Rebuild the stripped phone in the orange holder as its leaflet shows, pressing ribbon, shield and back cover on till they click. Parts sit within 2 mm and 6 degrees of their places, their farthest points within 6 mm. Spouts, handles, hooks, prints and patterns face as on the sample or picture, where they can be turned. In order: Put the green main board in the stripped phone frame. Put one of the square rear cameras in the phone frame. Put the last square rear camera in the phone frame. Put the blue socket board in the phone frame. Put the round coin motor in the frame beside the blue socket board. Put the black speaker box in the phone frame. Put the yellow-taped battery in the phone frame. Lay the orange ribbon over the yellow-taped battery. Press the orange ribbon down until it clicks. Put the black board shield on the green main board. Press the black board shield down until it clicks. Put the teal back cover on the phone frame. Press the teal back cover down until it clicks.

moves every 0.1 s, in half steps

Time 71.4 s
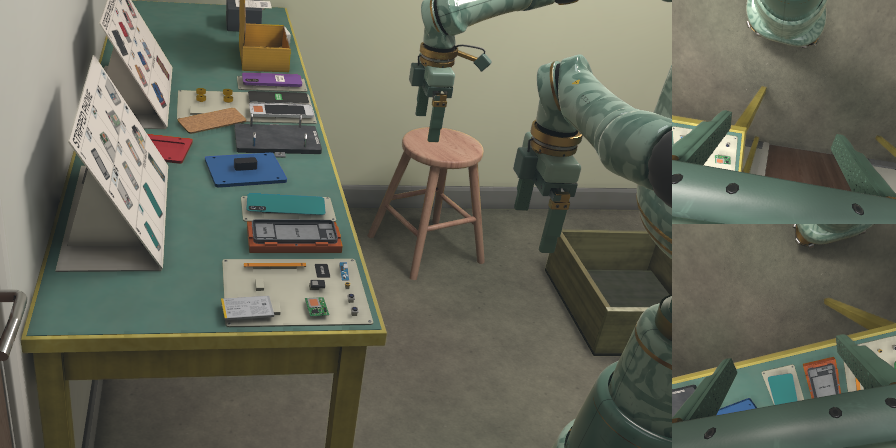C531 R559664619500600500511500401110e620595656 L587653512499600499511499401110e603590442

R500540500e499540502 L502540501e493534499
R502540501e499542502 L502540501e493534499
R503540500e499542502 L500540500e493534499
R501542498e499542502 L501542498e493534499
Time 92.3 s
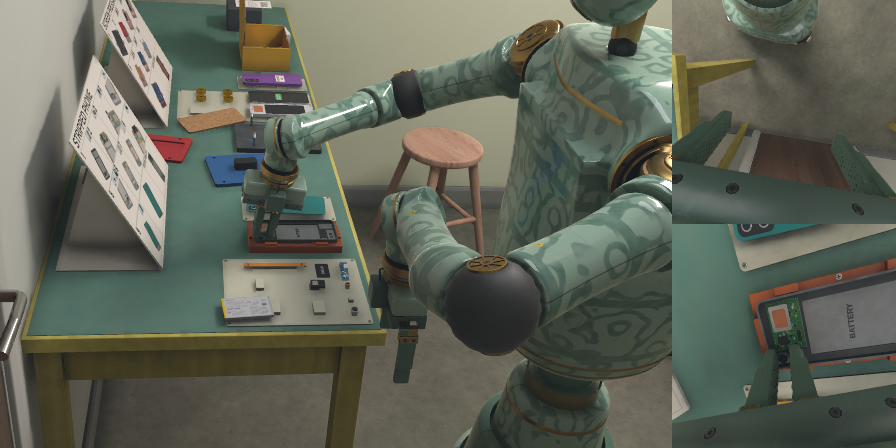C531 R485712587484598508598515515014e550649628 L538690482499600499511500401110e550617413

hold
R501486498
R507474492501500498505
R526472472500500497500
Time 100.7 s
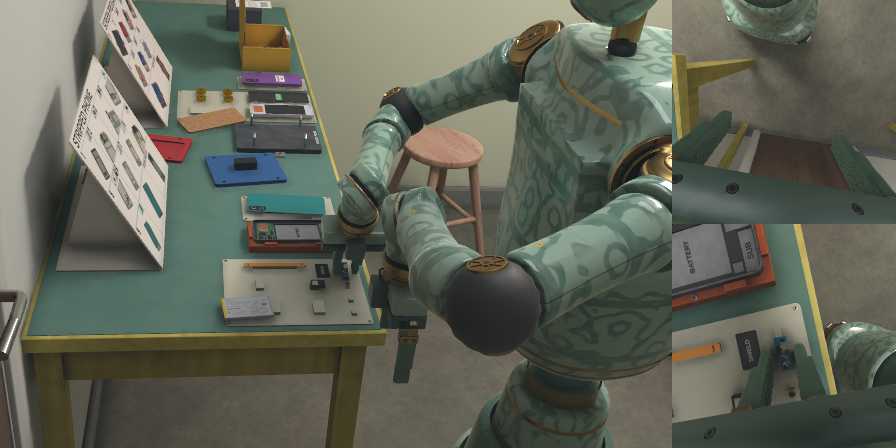C531 R524715568495594533599500514023e547655619 L538690482499600499511500401110e550617413

R502504501501500498500
hold
R500500500
R500500500500500500488
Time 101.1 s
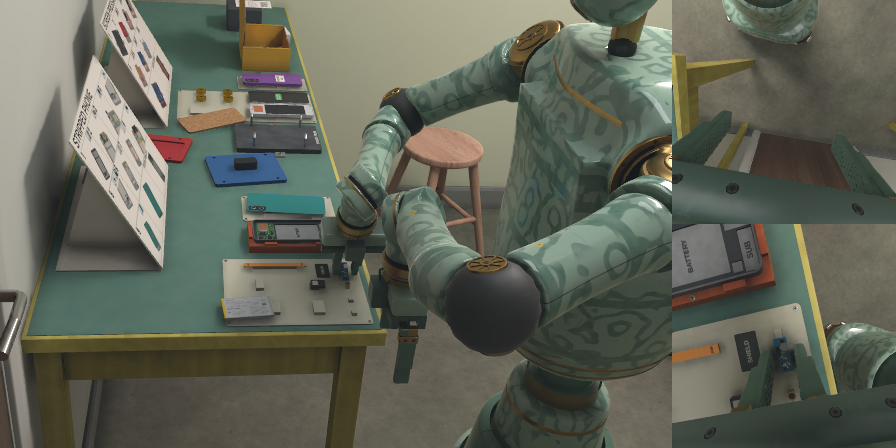C531 R524715568496594534599499514023e547655619 L538690482499600499511500401110e550617413

hold
hold
hold
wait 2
R502492501497500500500
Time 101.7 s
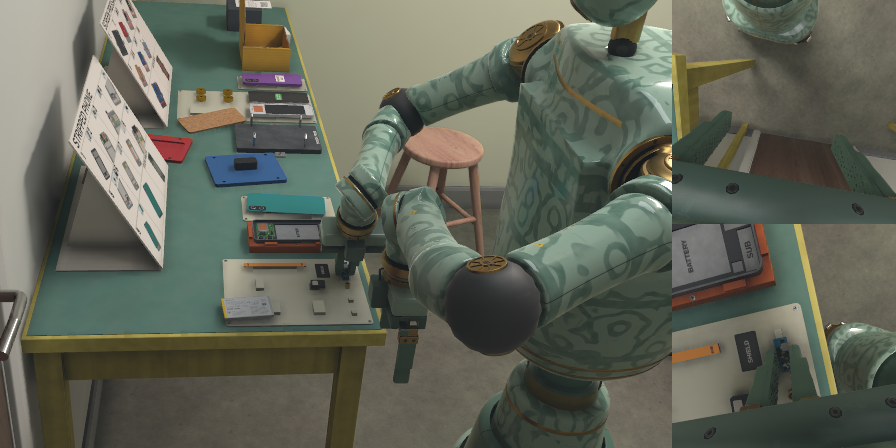C531 R524715568496594533599499514013e547655619 L538690482499600499511500401110e550617413

R500486503490500499500
R501488508477500496500
R500496516463500494500
R498502517460500495500
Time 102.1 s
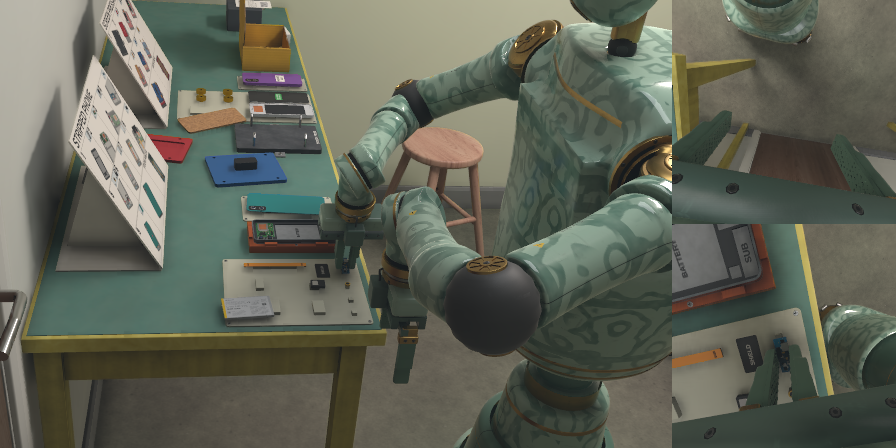C531 R524713570498598518599499514013e553654627 L538690482499600500511500401110e550617413

R497504513464498496500
R496506507477498499500
R497508503492500501507
R500506500
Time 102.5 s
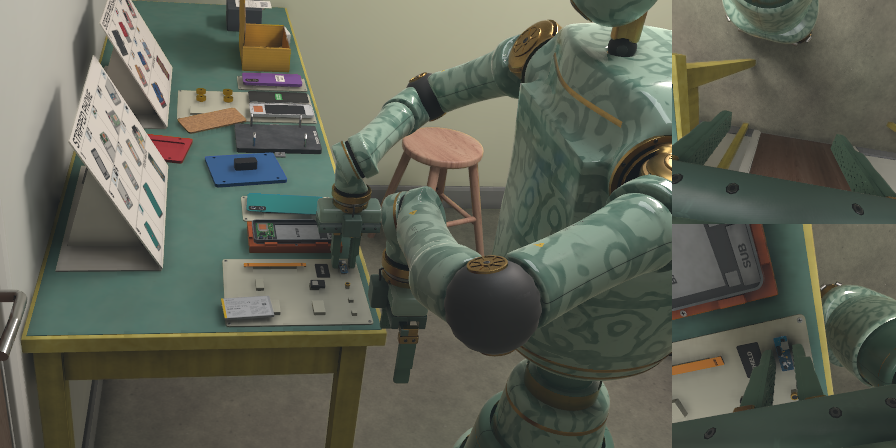C531 R524715572500600500599500515020e559652634 L538690482499600500511500401110e550617413

hold
hold
hold
R502486501
R500472500500504500530
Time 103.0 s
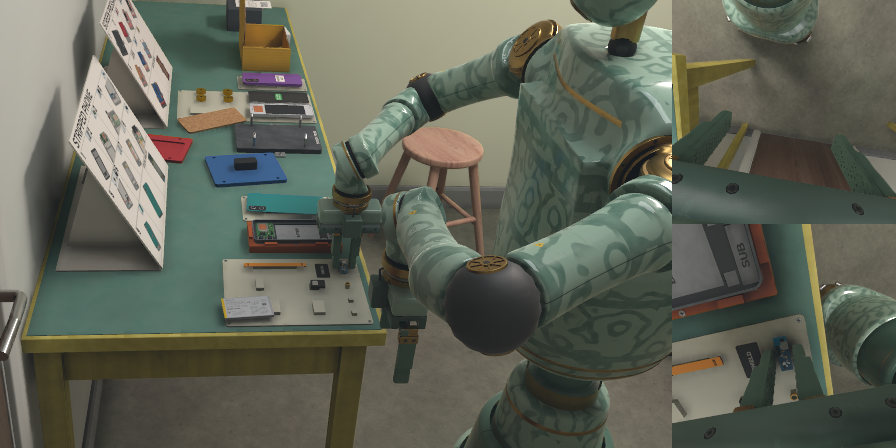C531 R524714572500600500599500515020e559652635 L538690482499600499511500401110e550617413

R500462500500526500500
R500458500500550500500
R500472500500572500500
R498488499500586500500
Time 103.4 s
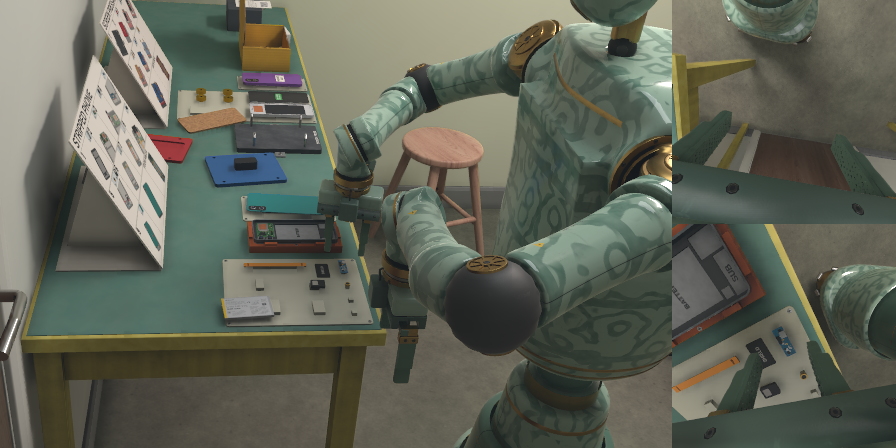C531 R524707572500600500598500481050e557648636 L538690482499600499511500401110e550617413

R498498499500592500500
R497500500500592500500e500504497
R498500499500592500500
R500502500500592500500
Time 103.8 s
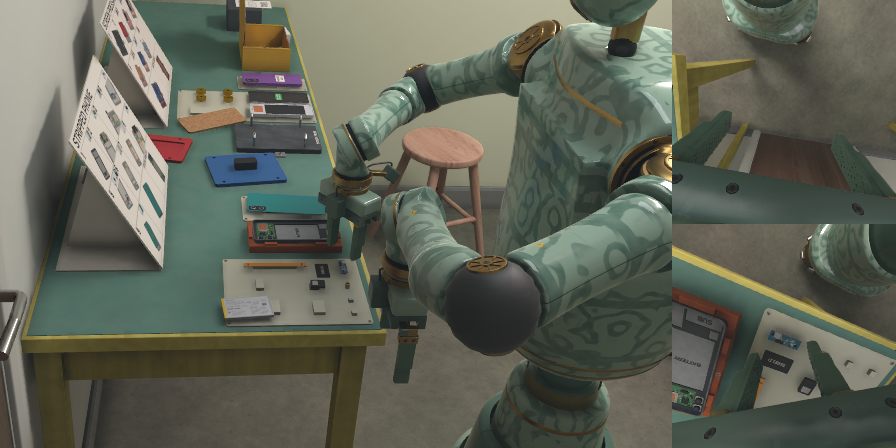C531 R523707572500600500563500422050e557649635 L538690482499600499511500401110e550617413

R497510500500586500500
R499520502500572500500
R501526498500544500500
R500526500500518500500
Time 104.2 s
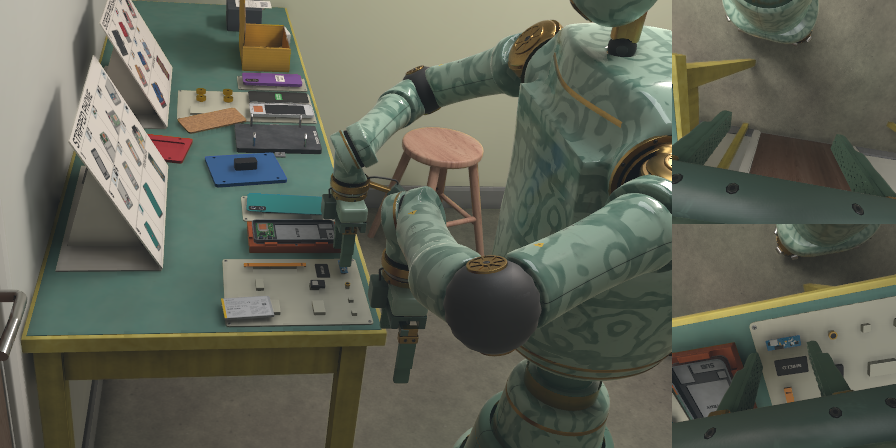C531 R523711572500600501517501401050e557650635 L538690482499600499511500401110e550617413

R500516500
hold
hold
hold
R500504500
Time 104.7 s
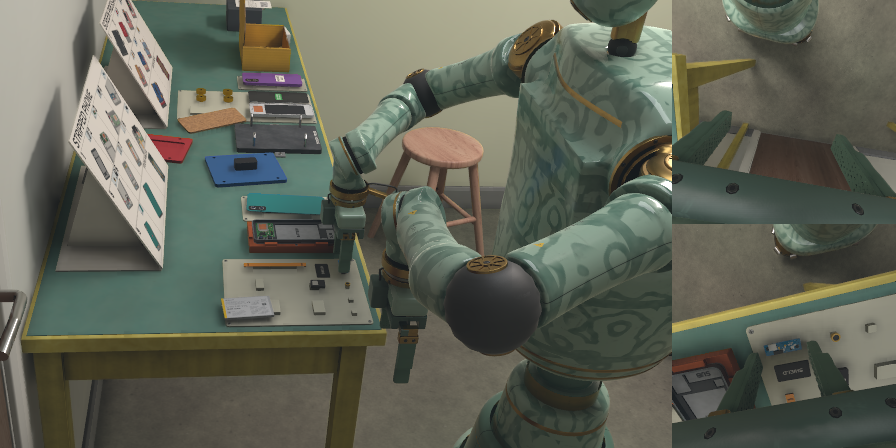C531 R523713572501600501515500401050e558651634 L538690482499600499511500401110e550617413

R500510500
R502512501499500502500
R502510501
hold
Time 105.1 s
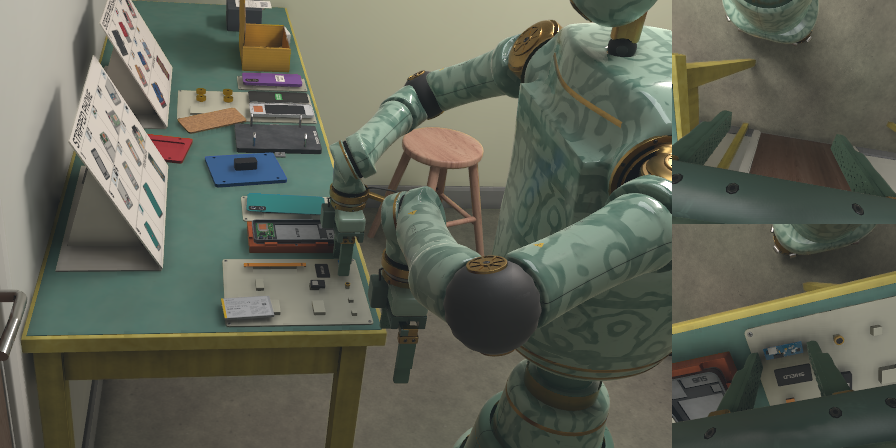C531 R523715572500600500515500401050e558652634 L538690482499600499511500401110e550617413

hold
R500500500500500500489
hold
hold
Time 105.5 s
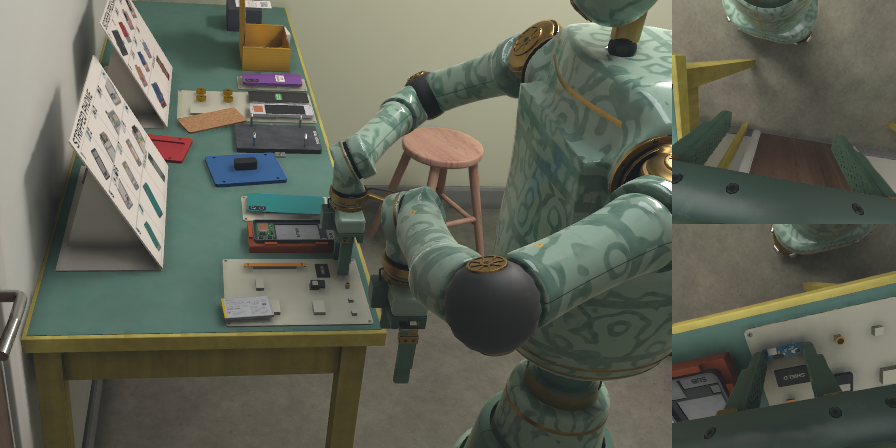C531 R523715572500600500515500401041e558652634 L538690482499600499511500401110e550617413

hold
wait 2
R501486498
R500472503
R495462525500500503500
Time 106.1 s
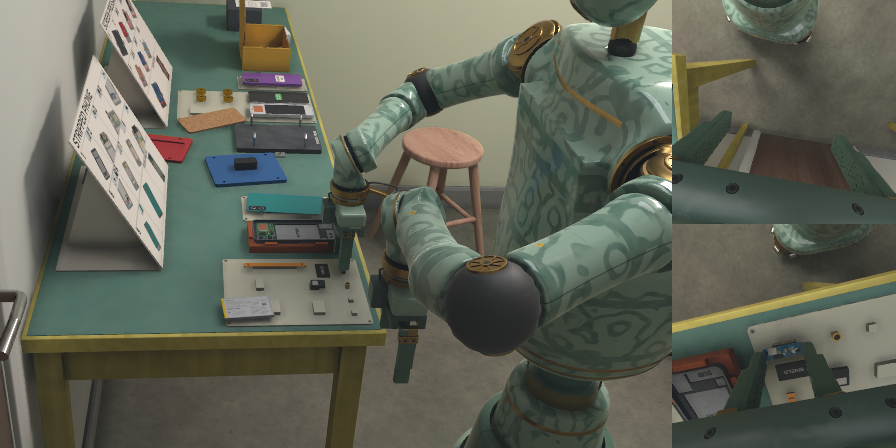C531 R523712572500600500515500401041e558650635 L538690482499600499511500401110e550617413

R488458551502500507500
R484472574502500510500
R480490588502500513500
R478502590502498513500
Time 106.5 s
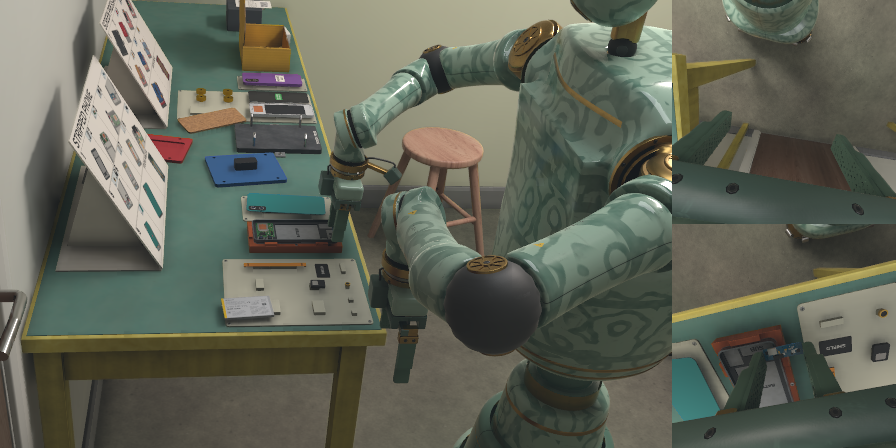C531 R518707589492600501515503401041e565641644 L538690482499600500511500401110e550617413

R482510577502498513500
R490518549
R495520522
R499514507
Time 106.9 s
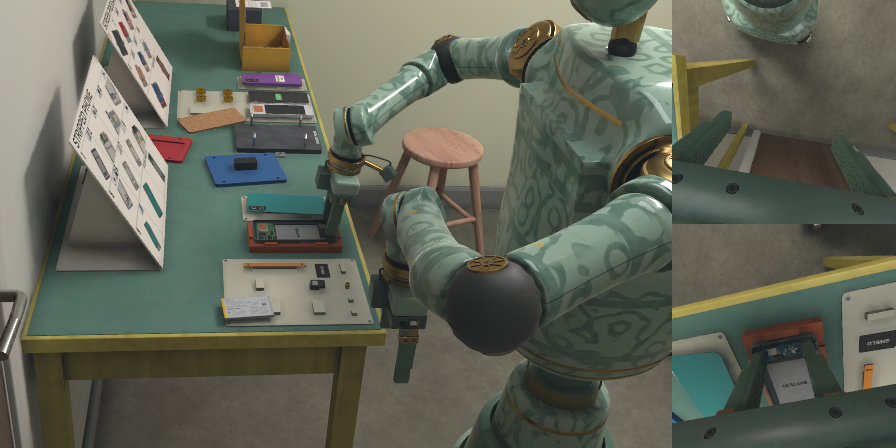C531 R516711598487599502516504401041e570637649 L538690482499600499511500401110e550617413

R502504501
hold
hold
R498506499
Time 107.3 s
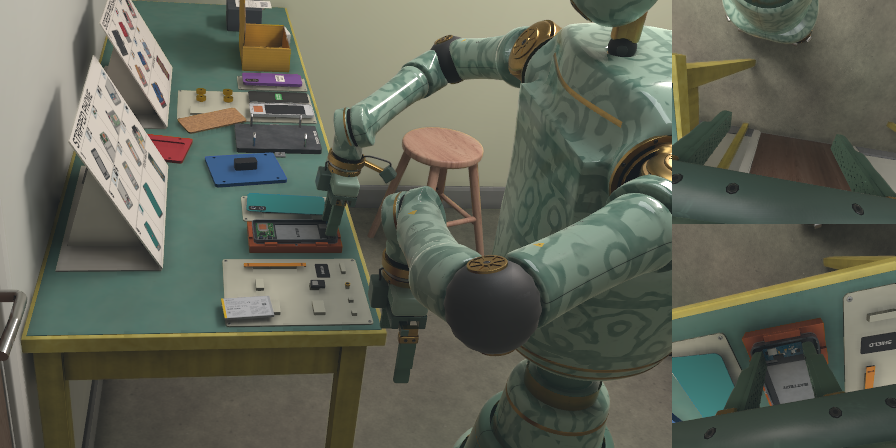C531 R516711598487599502515504401041e570637649 L538690482499600499511500401110e550617413

R500512497
hold
R503502500502502501504
R503500500
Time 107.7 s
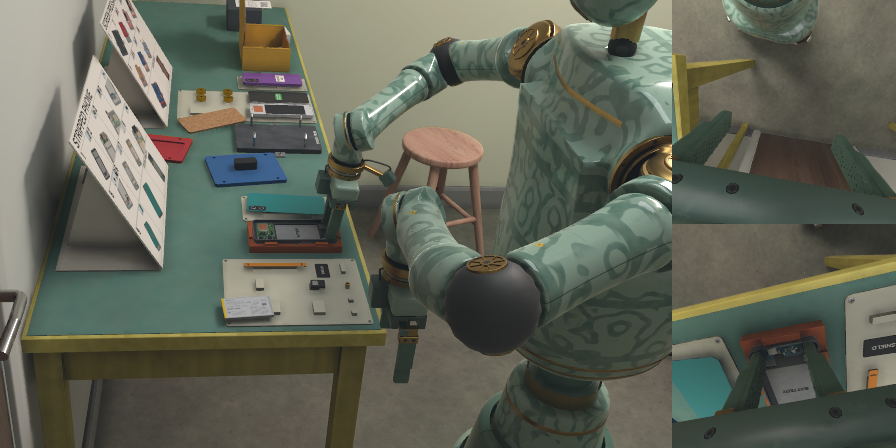C531 R516713598487599503515505401045e570638648 L538690482499600499511500401110e550617413

R503500500500500500500
hold
hold
hold
R501498498494500495500
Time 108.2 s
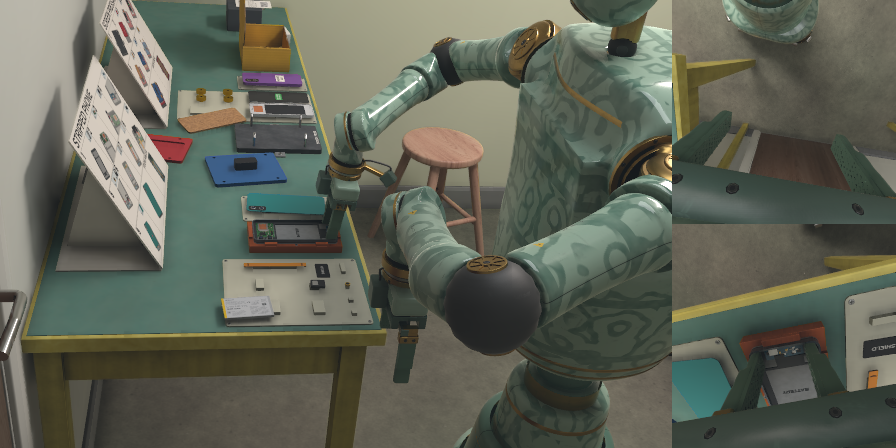C531 R516713598487599503515505401045e570638648 L538690482499600499511500401110e550617413

R501496498488500490500
R500496500483500486500
R499496502482498484500
R500496500483498486500
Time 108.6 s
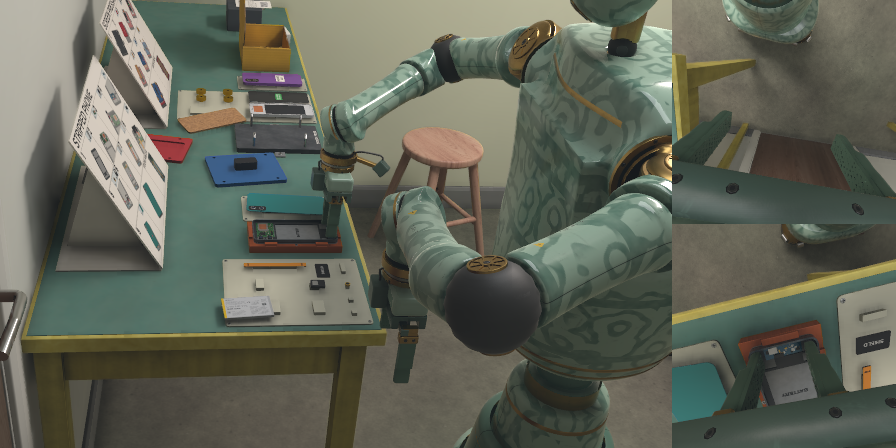C531 R516712598498599490515490402045e570637649 L538690482499600499511500401110e550617413

R501498498486500488500
R502498494491500492500
R502498491
R502500489
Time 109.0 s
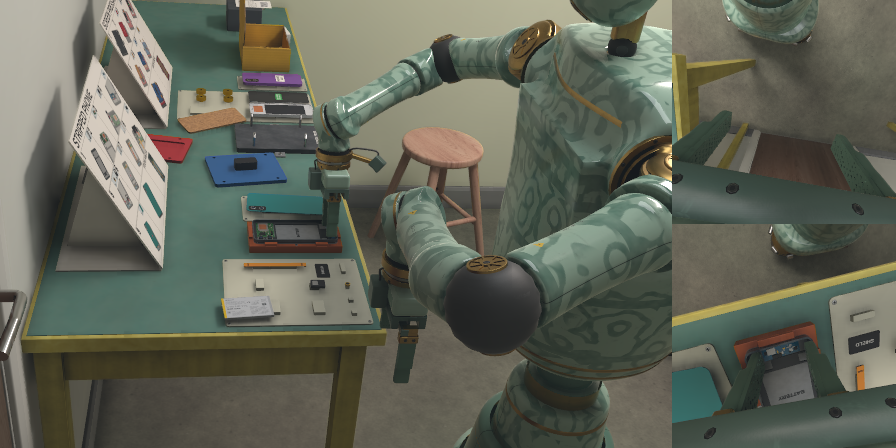C531 R517712597503599485515484402045e570637649 L538690482499600499511500401110e550617413

R503500487
R502500489
R502500491
hold
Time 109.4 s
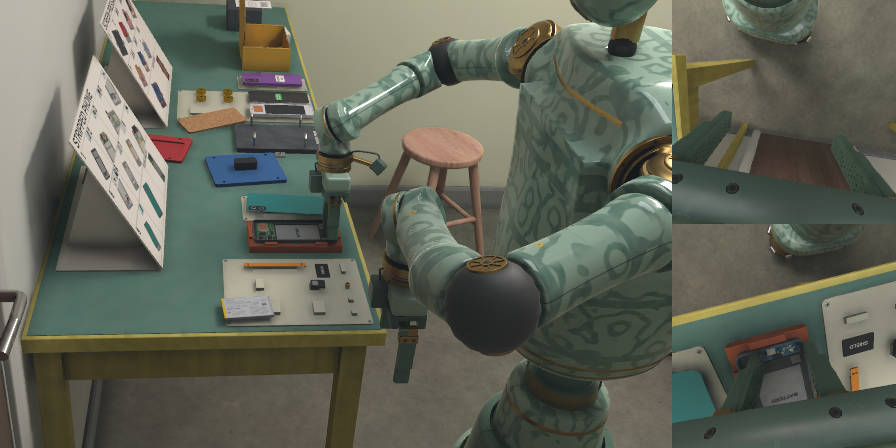C531 R517712595503599485515485402045e569638648 L538690482499600499511500401110e550617413

R500498500
R500498503
R500496506
hold
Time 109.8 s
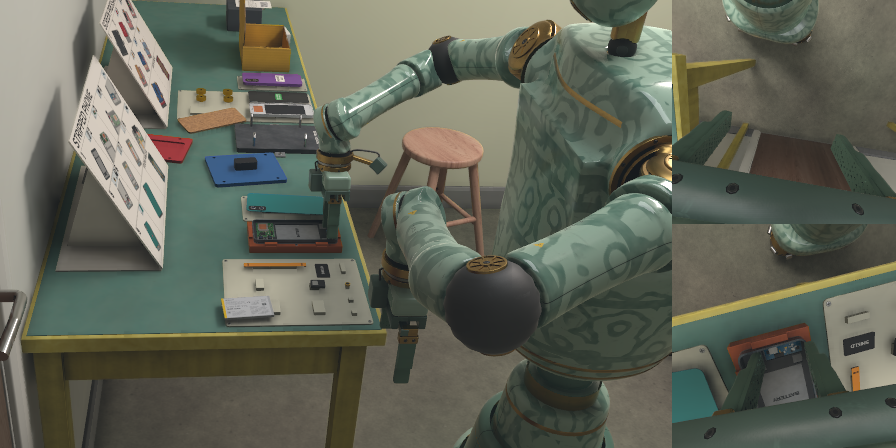C531 R517712595503599485515485402045e569638648 L538690482499600499511500401110e550617413

hold
hold
R501486498500498500500
R502474491502492501474
R507476467500466506500
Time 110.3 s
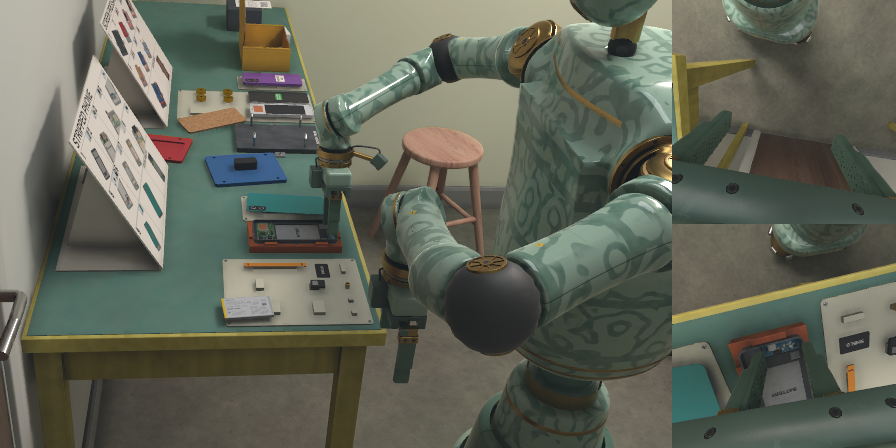C531 R517709595503599485517485403024e569637649 L538690482499600499511500401110e550617413

R515484439501438511500
R521490420501418514500
R523496412501410514500
R524500410500406516500
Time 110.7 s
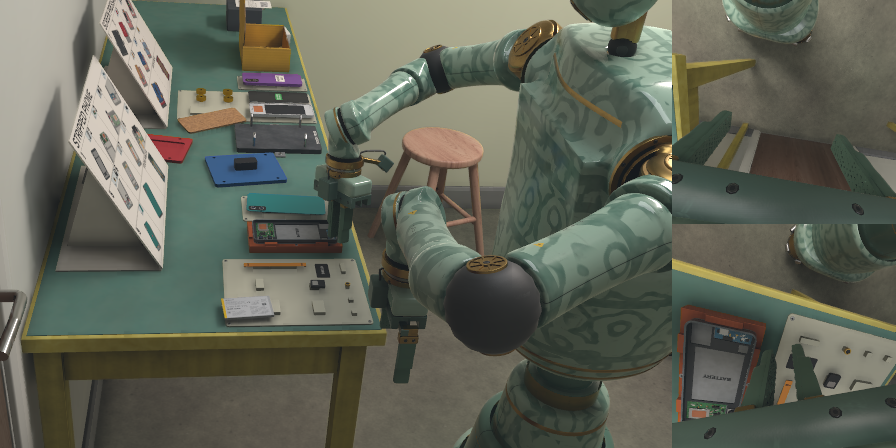C531 R520707581502599487562488422019e564643643 L538690482499600499511500401110e550617413

R523502412500408516500
R521510418502416513500
R519520429504428511500e478546449
R511526457502456507500
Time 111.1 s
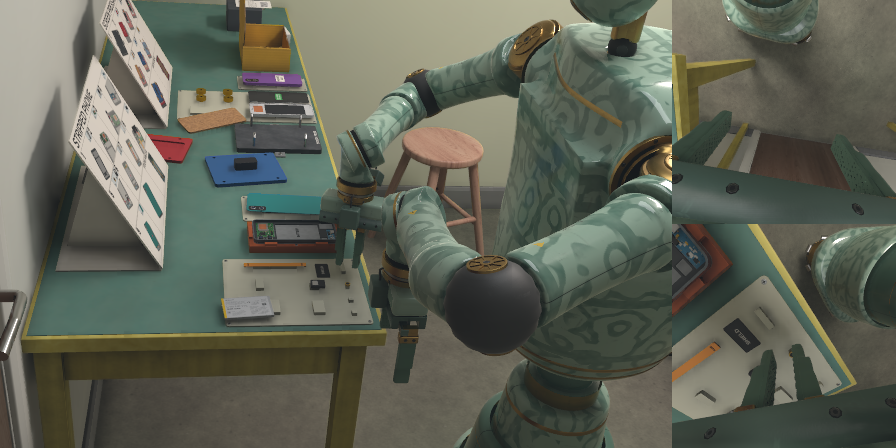C531 R525709561499599488598499483019e557652633 L538690482499600499511500401110e550617413

R506526484500484503500
R503516500499496502500
hold
R500500500
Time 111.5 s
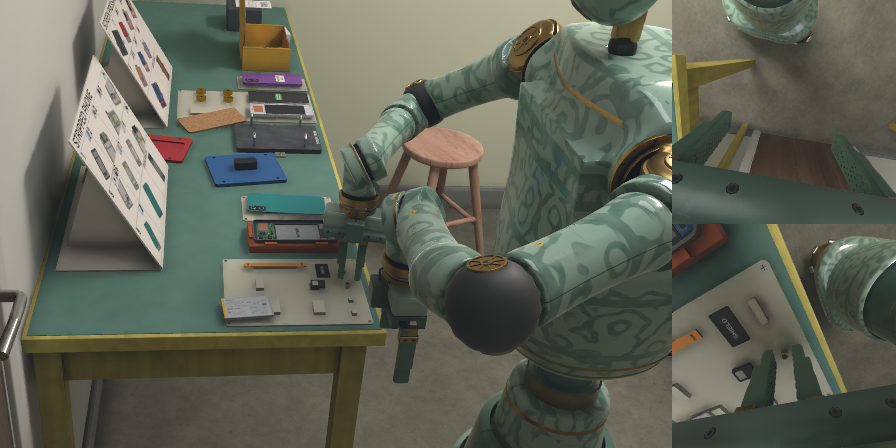C531 R526713559499599488600500491019e558655631 L538690482499600499511500401110e550617413

hold
hold
R500504500
R500510497
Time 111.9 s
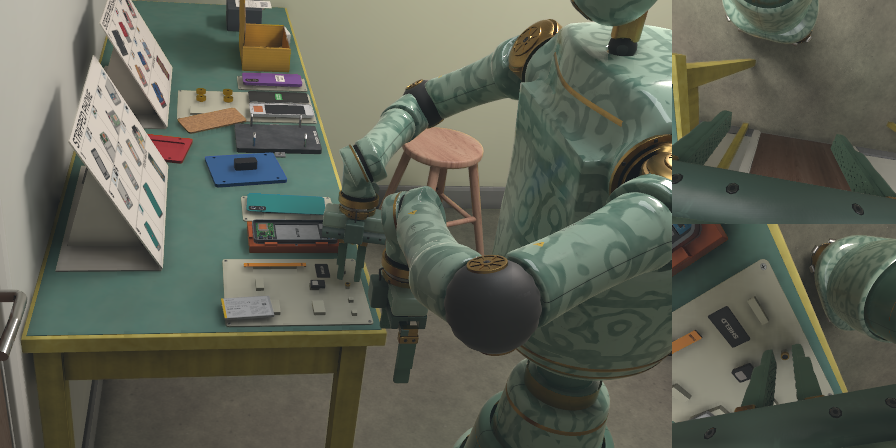C531 R526713559499599488600500491019e558655631 L538690482499600499511500401110e550617413

R500510497
R501510498
hold
hold
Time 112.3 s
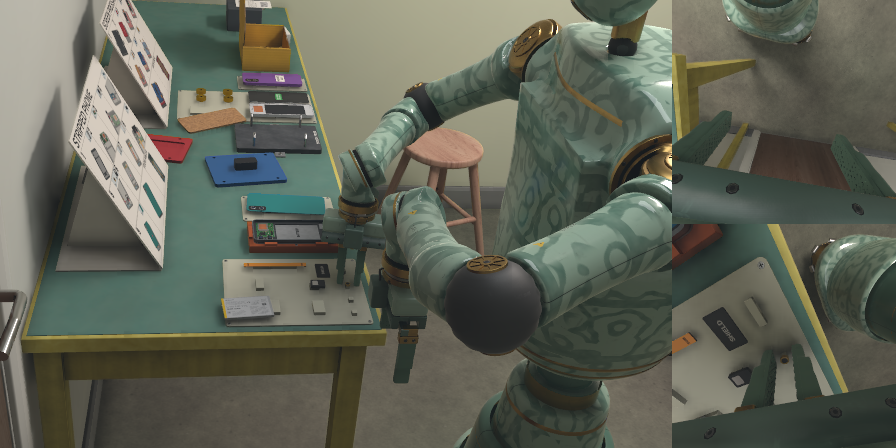C531 R526715559499599488600500490019e558656630 L538690482499600499511500401110e550617413

hold
R500498500500500500490
hold
hold
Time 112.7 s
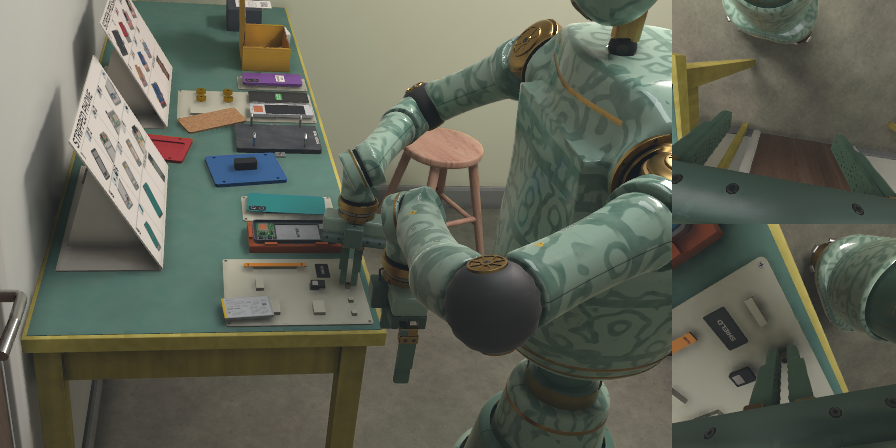C531 R526715559499599488600500490009e558656630 L538690482499600499511500401110e550617413

R500500500500500500497
hold
hold
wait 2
R502488501
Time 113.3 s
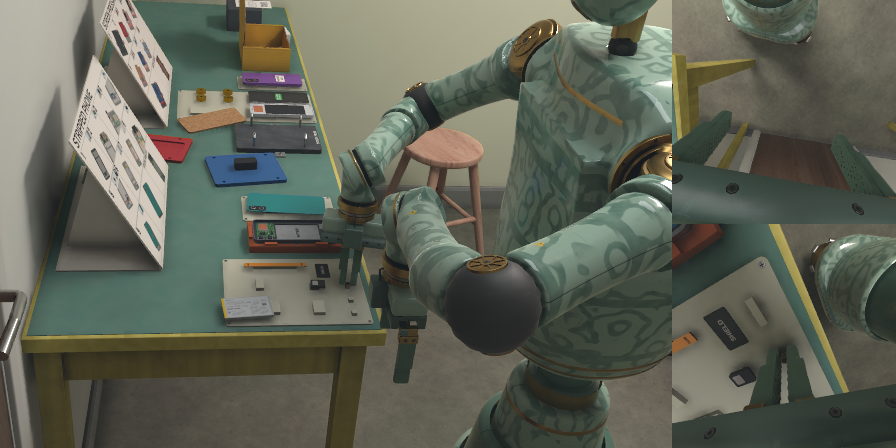C531 R526715559499599488600500490009e558656630 L538690482499600499511500401110e550617413

R500474506
R495462522503500497500
R488458542505500494500
R478470565508500494500
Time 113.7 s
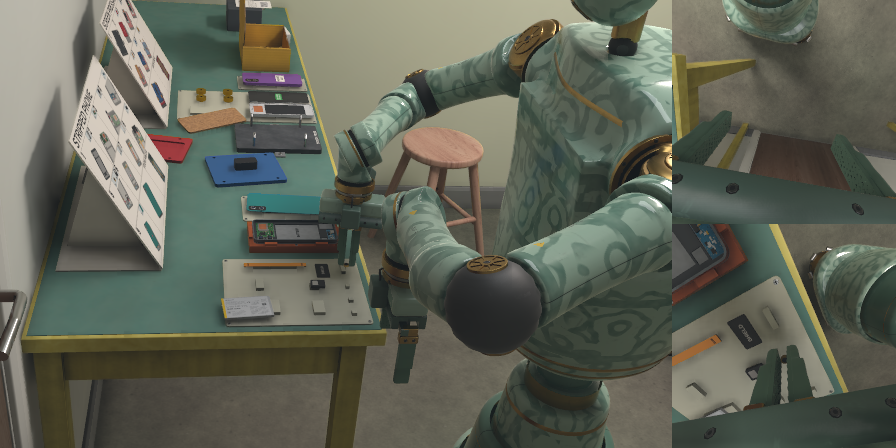C531 R524707565501600490600498491009e557651634 L538690482499600499511500401110e550617413

R472488584511500494500
R470498593512500492500
R470500593512500492500
R475506584509500492500
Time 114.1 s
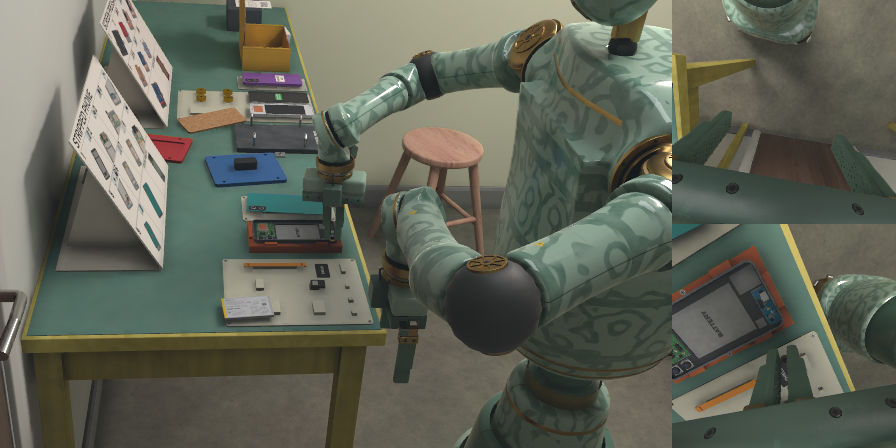C531 R517707585507600499599493490009e559643640 L538690482499600499511500401110e550617413

R480514570508500494500
R486520544507500495500
R494522519
R500514503
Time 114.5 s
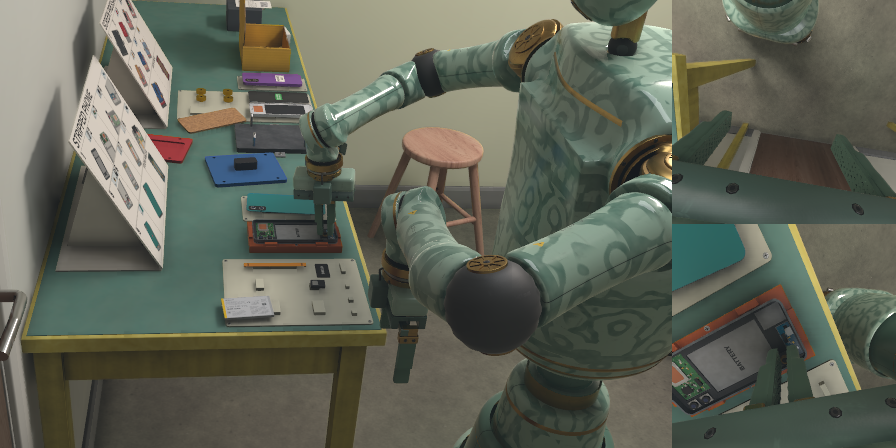C531 R515711593510599502599490490009e560643641 L538690482499600499511500401110e550617413

hold
R500500500
hold
hold
R501504498502500501500
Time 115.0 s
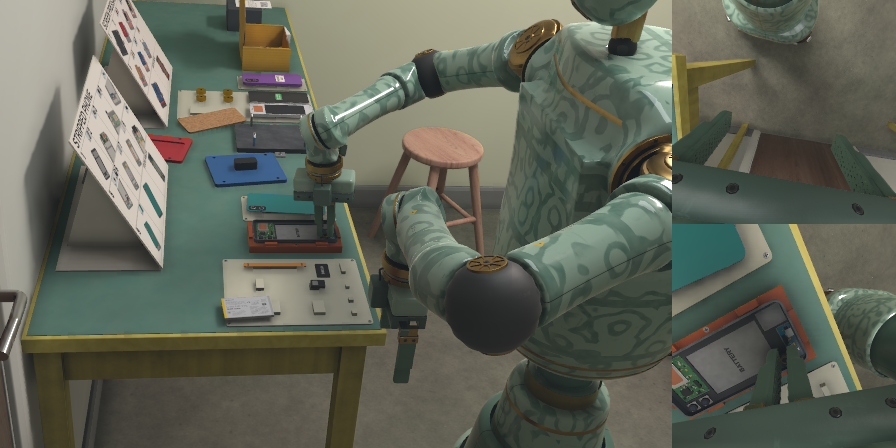C531 R515711593510599502599490490009e560643641 L538690482499600499511500401110e550617413

R501508498
R500506497
hold
R497500497
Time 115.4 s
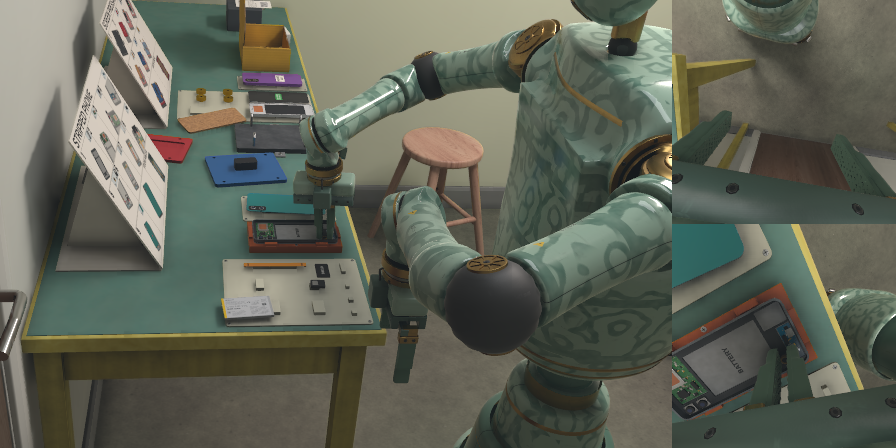C531 R515713593510599503599491490009e560644641 L538690482499600499511500401110e550617413

R497500497500502500505
hold
R500500500500500500500
R500500500
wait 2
